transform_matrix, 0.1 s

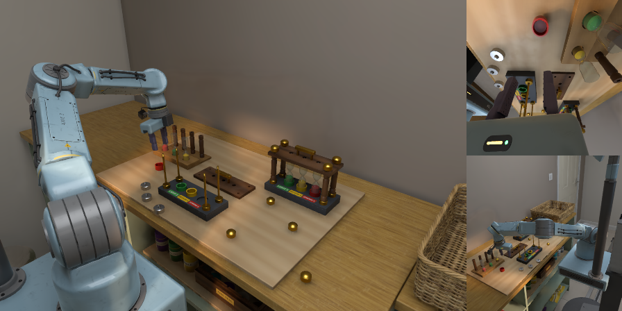R 518 365 129, 2 -12 -99, 97 25 -1, 45. Base. Camera -135 -514 614, 67 59 -45, 65 -76 -1
matrix: -0.247 0.969 0.022 0.518 0.962 0.248 -0.118 0.365 -0.120 -0.008 -0.993 0.129; gripper: 0.045
base: 0.000 0.000 0.000

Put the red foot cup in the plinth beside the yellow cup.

matrix: -0.203 0.979 0.031 0.528 0.965 0.205 -0.165 0.394 -0.168 -0.004 -0.986 0.093
